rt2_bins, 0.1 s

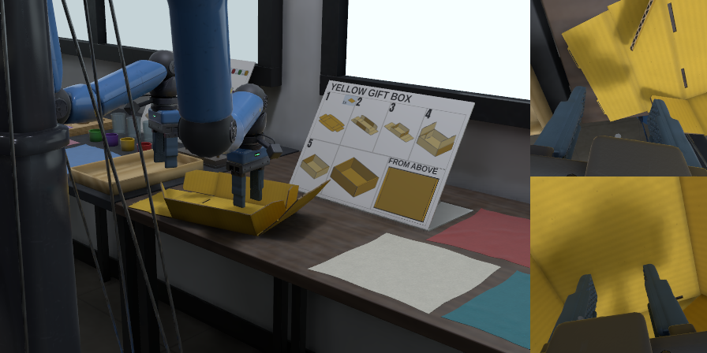R 422 -55 49, 2 3 -100, 100 -4 2, 48. L 402 180 102, -6 -4 -100, -42 -91 6, 63. Base. Camera -770 -973 553, 77 56 -29, 59 -81 1

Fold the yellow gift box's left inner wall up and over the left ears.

0 127 128 121 126 129 140 124 128 133 119 128 129 142 83 128 128 128
